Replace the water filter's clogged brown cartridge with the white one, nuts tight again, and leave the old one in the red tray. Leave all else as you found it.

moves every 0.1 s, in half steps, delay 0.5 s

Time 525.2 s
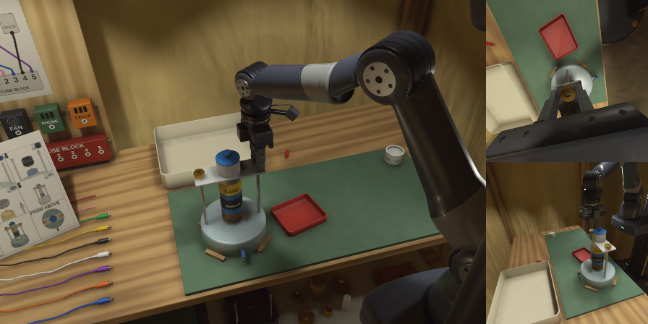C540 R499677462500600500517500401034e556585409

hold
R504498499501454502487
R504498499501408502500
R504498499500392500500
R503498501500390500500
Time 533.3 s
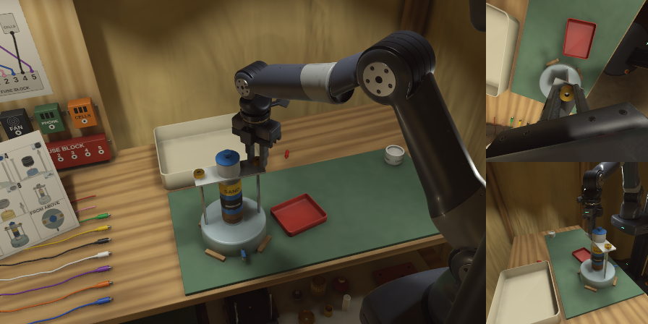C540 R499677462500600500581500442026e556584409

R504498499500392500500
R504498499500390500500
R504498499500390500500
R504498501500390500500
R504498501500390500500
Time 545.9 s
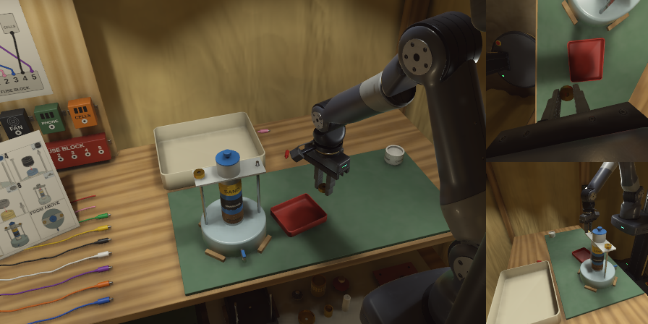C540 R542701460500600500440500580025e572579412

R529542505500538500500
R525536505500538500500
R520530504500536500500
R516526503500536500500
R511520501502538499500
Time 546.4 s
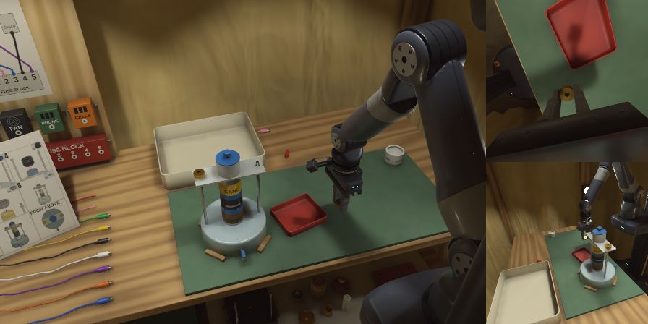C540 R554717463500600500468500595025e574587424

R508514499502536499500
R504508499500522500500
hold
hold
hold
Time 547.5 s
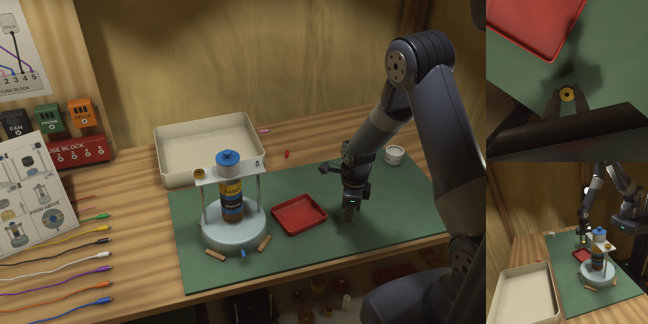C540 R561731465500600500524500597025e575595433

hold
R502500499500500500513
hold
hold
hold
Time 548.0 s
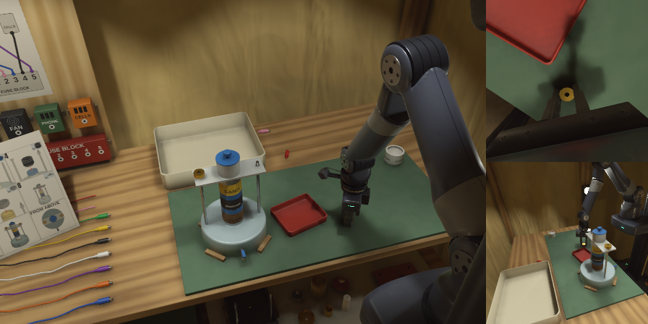C540 R561735465500600500524500597025e574598435

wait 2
R499484498500506500500
R497470497500512500500
R489466491500522500500
R476466485500534500500
R456458476500538500500
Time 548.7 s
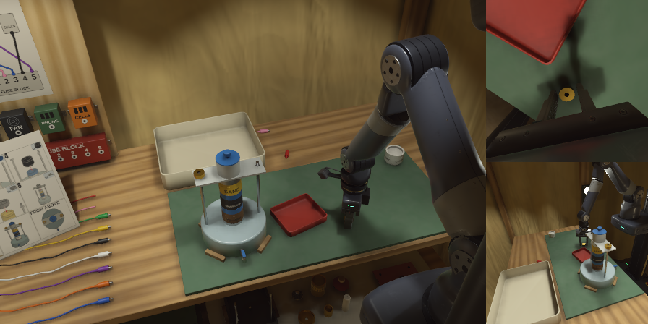C540 R562735465500600500524500597038e574598436

R442452471500536500500
R431446464500534500500
R424442460501534502500
R419440457501530502500
R419440457498526501500
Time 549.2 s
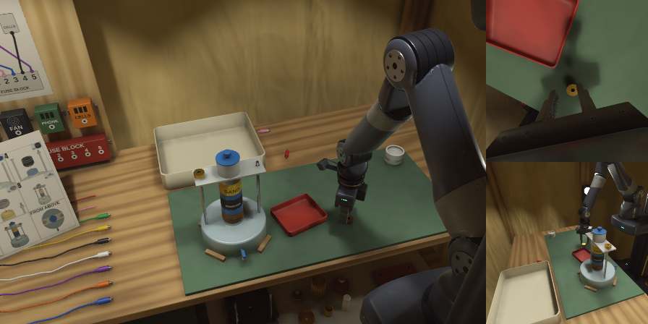C540 R557728463501600500544500590038e573593431

R419442459498524501500
R417442458499522503500
R419444457501522502500
R419444457500522500500
R417444460498524501500
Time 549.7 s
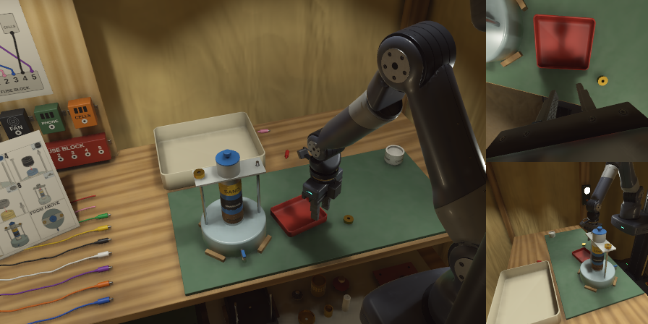C540 R537712452501600500569499572038e566584416

R415442465498530501500
R416444469498532501500
R415444473501534502500
R416446481501536502500
R418448489498538501500
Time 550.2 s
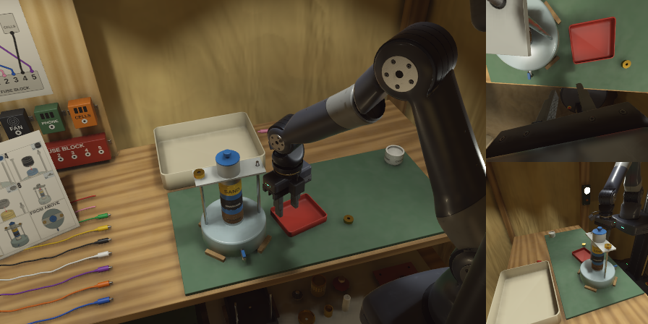C540 R513696441501600500583499556038e561579402

R426454499498538501500
R431458508501536502500
R434460522501532502500
R436464536500524500500
R438472560500514500500
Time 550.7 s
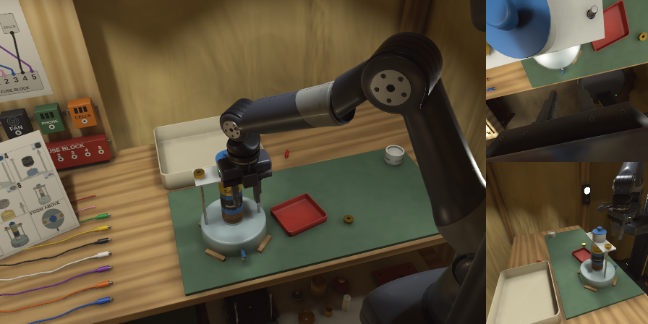C540 R489681433501600500597499526038e554580396

R445478577
R464488571
R482494554501498502500
R495498529
R501498508
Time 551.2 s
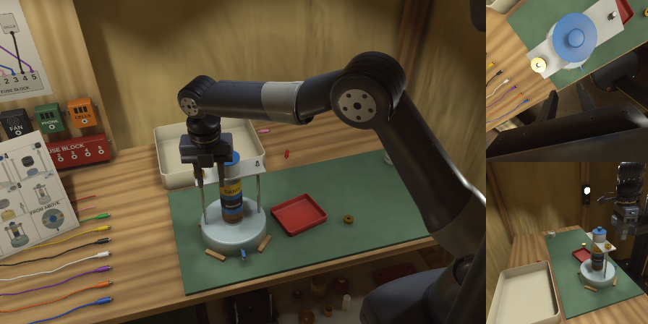C540 R470670439501600500600499497038e544588399

hold
hold
R502504499500516500497
R502508499500530500500
R503510497500534500500
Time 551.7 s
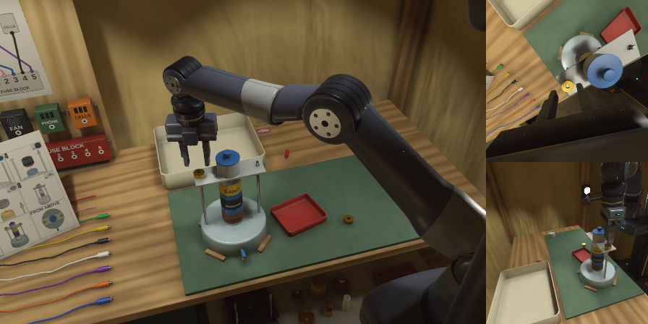C540 R463668453500600500600500497038e535603409

R503508497501534502500
R503508497501536502500
R504508499500536500500
R503510497500534500500
R503510497500534500500
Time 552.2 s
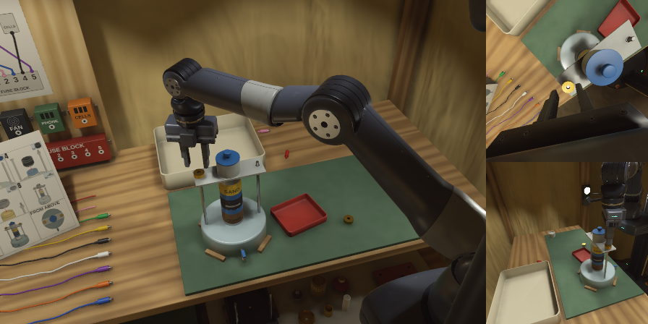C540 R463670453500600500598500482035e535603409

R503510497500536500500
R504510499500534500500
R504516499500522500500
R502522499500510500500
R501516497
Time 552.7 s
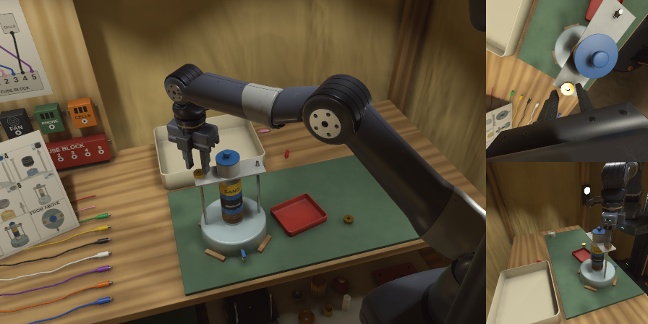C540 R463673453500600500587500451035e535603409

hold
hold
hold
R502496499501456502484
R504496499501414502500
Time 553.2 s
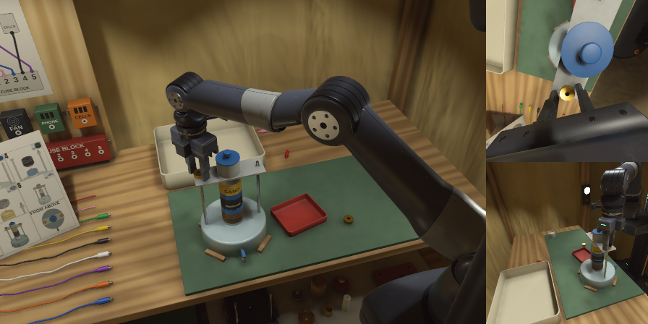C540 R463678453501600500575499433035e534604409

R504498499500400500500
R503498501500398500500
R502498499500398500500
R502498499500398500500
R502498499500398500490
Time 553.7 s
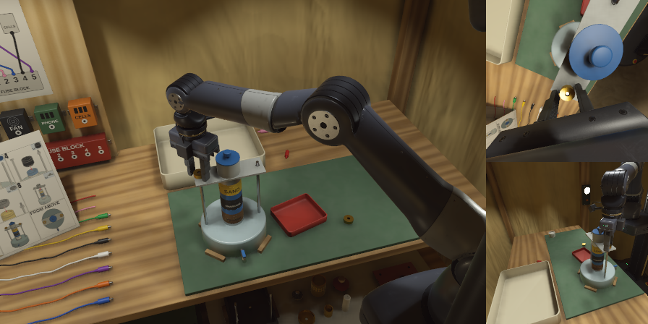C540 R463678453500600500583500444034e535604409

R502498499500398500500
R500498500501398502500
R500498500501398502500
R500498500501396502500
R500498500501398502500
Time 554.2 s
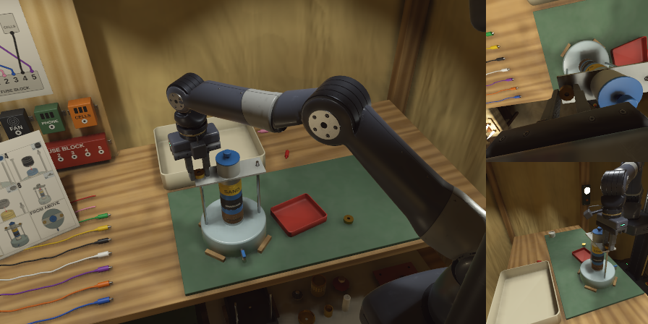C540 R463678452500600499589500545027e535604409

R500498500501398502500
R500498500501398502500
R500498500501398502500
R501498497500398500500
R501498497500398500500
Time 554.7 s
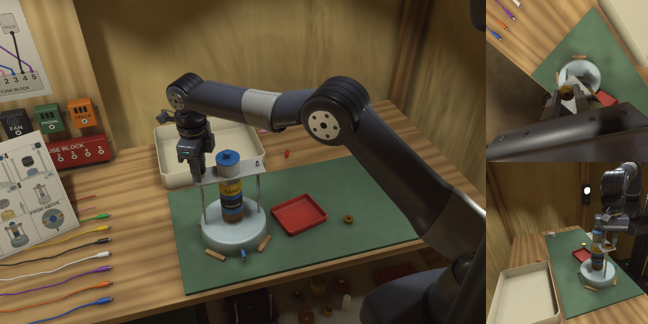C540 R463678453501600500513500599027e534604409

R501498497500396500500
R501498497500398500500
R501498497500400500500
R501498497500398500500
R501498497500398500500
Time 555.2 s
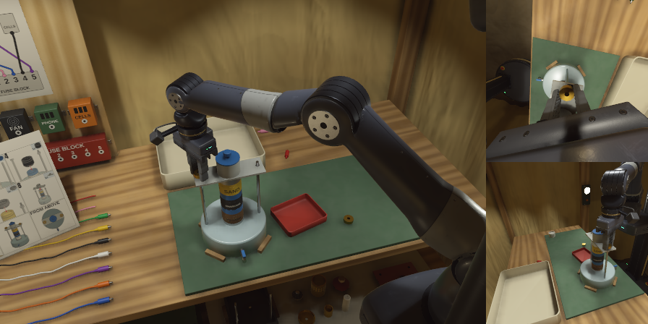C540 R463677453501600500426501567027e534604409

R501498497500396500500
R501498497500406500500
R503498497500442500500
R504498499500480500500
hold
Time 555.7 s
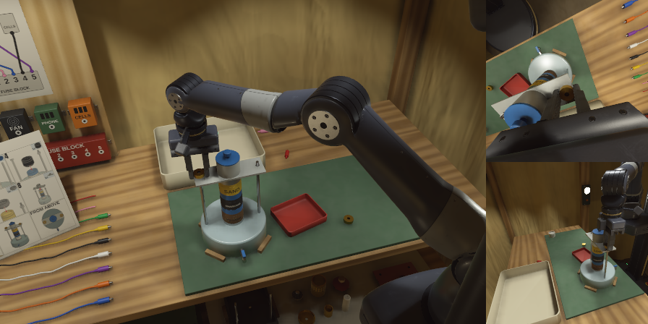C540 R463677453500600500403501477027e534604409

hold
hold
hold
hold
hold
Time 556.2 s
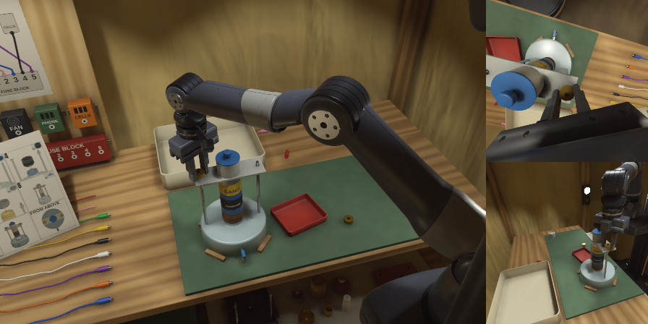C540 R463677453500600500430500429027e535604409

hold
R504498499500546500510
R504498499500592500507
R504498499500608500500
R504498499500610500500
R503498497500610500500
R501498497500610500500
R502498499500610500500
R502498499500610500500
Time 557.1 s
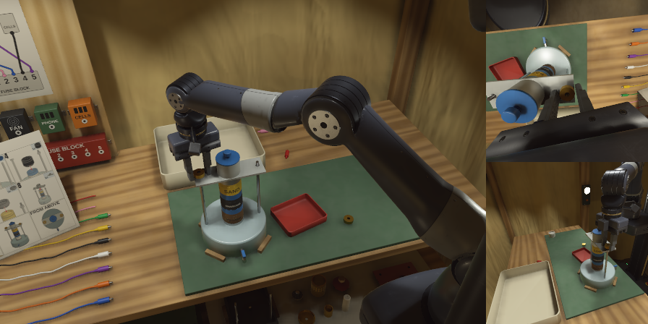C540 R463677453500600500406500466034e535604409

R502498499501608502500
R501498497501608502500
R504496499500610500500
R504498499500610500500
R504498499500610500500
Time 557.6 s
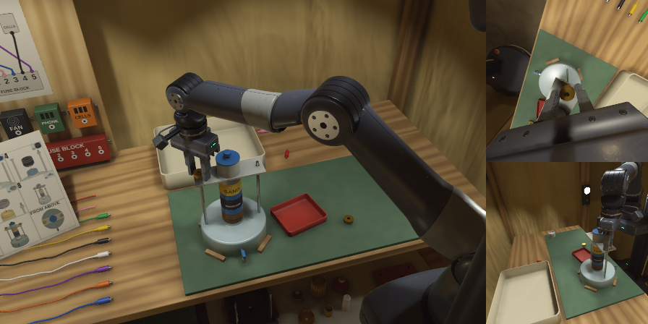C540 R463677453501600500423501564034e534604409

R503498497498608501500
R501498497498610501500
R502498499500610500500
R502498499500610500500
R502498499500610500500
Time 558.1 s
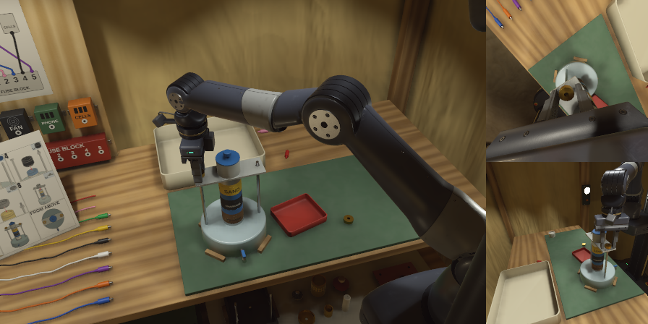C540 R463677453500600500517500599034e535603409

R504498499500610500500
R504498499500608500500
R502498499500608500500
R502498499500610500500
R502498499500610500500
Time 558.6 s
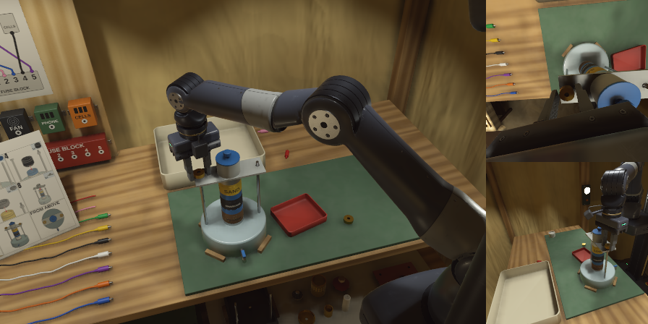C540 R463677453500600500594500535034e535604409

R504496499501610502500
R503498497502610499500
R501498497500608500500
R501500497500608500500
R504498501500602500500
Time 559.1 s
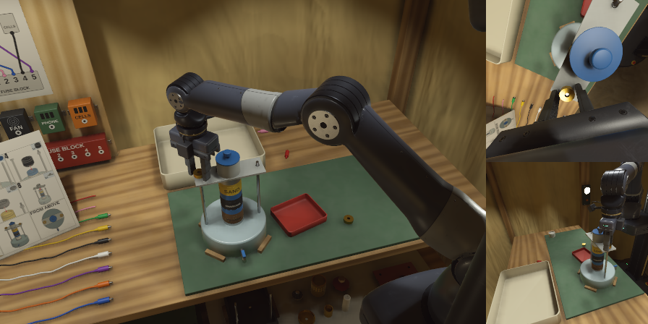C540 R463678453500600500584499446034e535604409

R502498499500562500500
R502498499500522500500
hold
hold
R504496499501452502487
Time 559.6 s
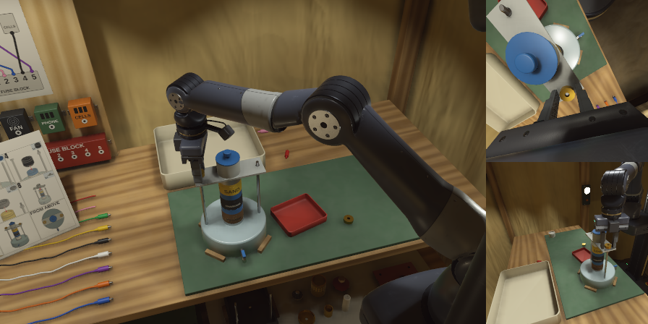C540 R463677453500600500486500401034e535604409

R502496499501406502500
R501498497500394500500
R503500497500392500500
R504498499500390500500
R504496499500390500500
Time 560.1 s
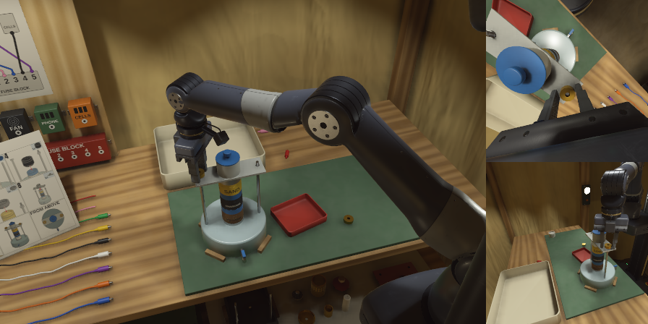C540 R463678453501600500468500405034e534604409

R504496499500390500500
R504496499500390500500
R504496499500390500500
R504496499500392500500
R504496499501390502500
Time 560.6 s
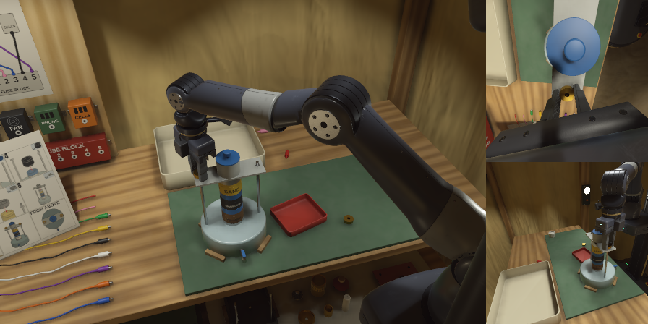C540 R463677453500600500567500426027e535603409

R504496499500390500500
R504496499500392500500
R504496499500390500500
R504496499500390500500
R504496499500392500500
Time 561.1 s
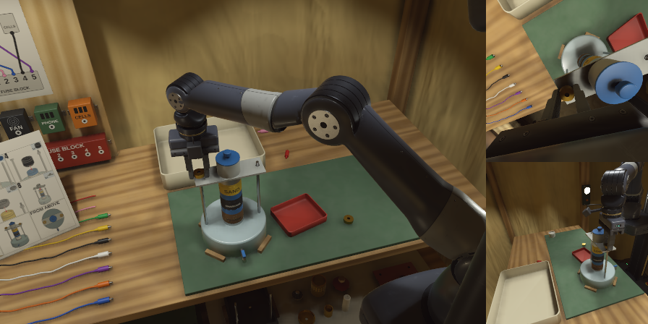C540 R463677453500600500598500521027e535604409

R504496499500392500500
R504496499500390500500
R504496499500390500500
R504496499500392500500
R504496499500390500500
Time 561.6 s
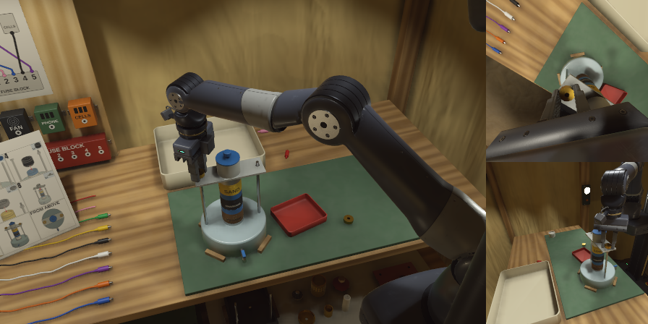C540 R463677453500600500531500595027e535603409

R504496499500390500500
R504496499500390500500
R504496499500390500500
R504496499500390500500
R504496499500390500500
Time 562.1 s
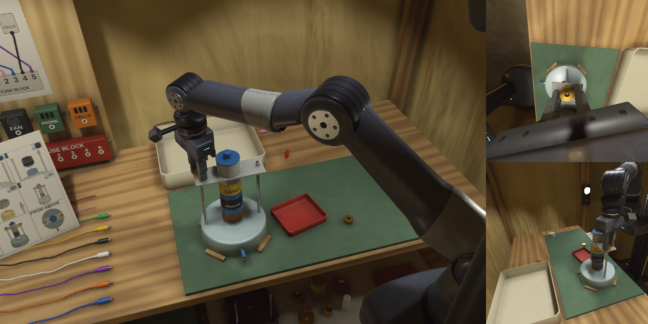C540 R463677453500600500434500575027e535604409

R504496499500390500500
R504496499500398500500
R504496499500436500500
R504496499500478500500
hold
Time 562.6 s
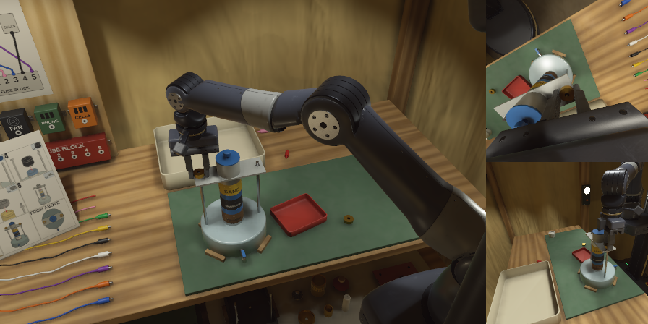C540 R463677453501600500402500481027e535604409

hold
R504496499500546500510
R504496499500592500507
R502498499500608500500
R502500499500610500500
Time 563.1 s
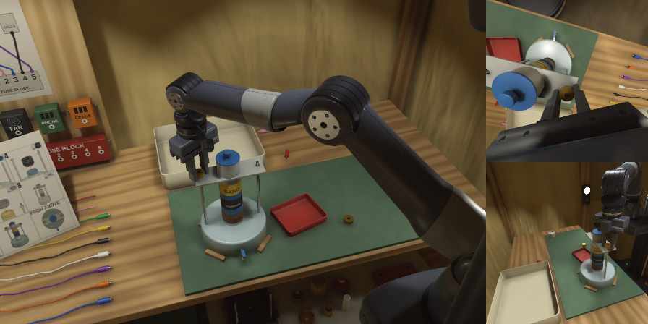C540 R463677453501600500430500429027e535603409

R502498499500610500500
R501496497500610500500
R501498497500610500500
R503500497500610500500
R504498499500610500500
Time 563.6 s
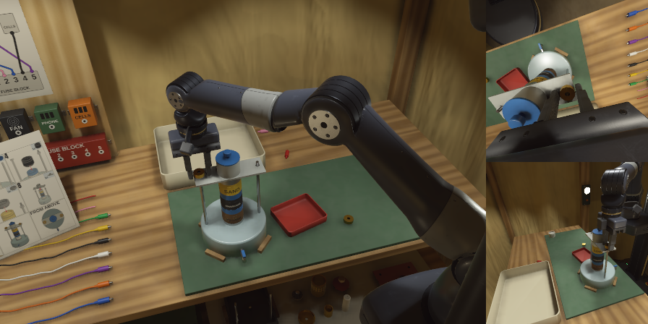C540 R463677453501600500401501486034e535604409

R502496499500610500500
R502498499500608500500
R504500499500610500500
R504498499500610500500
R502496499500608500500
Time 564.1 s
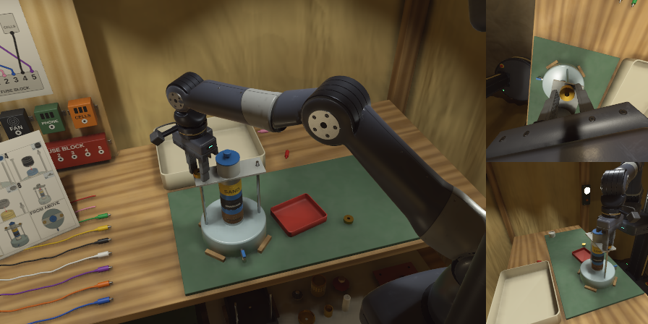C540 R463677453500600500438501579034e535604409

R501498497500608500500
R503498497500610500500
R504498499500612500500
R502498499500610500500
R502498499500608500500
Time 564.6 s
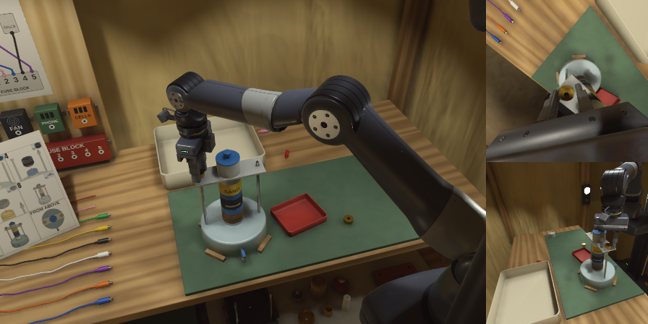C540 R463677453500600500527500596034e535604409

R502498499500608500500
R504498499500608500500
R504498499500610500500
R502496499501610502500
R501498497503610501500
